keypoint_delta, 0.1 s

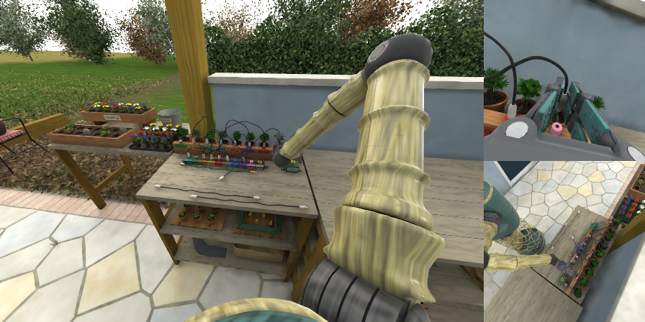R 223 436 869, 13 0 99, 99 0 -13, 12. Base. Head -36 35. Camera 616, 0 57 82, 100 0 0

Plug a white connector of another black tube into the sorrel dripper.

R499500500506500499495500500 B500500500
